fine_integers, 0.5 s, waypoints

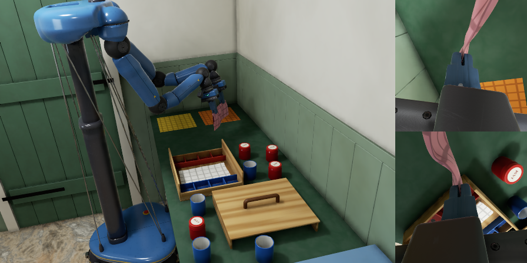R 554 -73 226, 20 -20 -96, 79 -55 28, 2. L 645 56 226, 20 -19 -96, -79 55 -27, 2. Base. Camera 36 -1740 955, 21 87 -44, 96 -27 -8
55422,-7308,22574,25431,13245,1302,197,64484,5607,22586,-13985,26835,-4043,201,0,0,0

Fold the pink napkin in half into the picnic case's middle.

49549,-8350,23074,25765,9705,1732,416,62132,2650,23000,-10431,27720,-5726,505,2,-11,-2
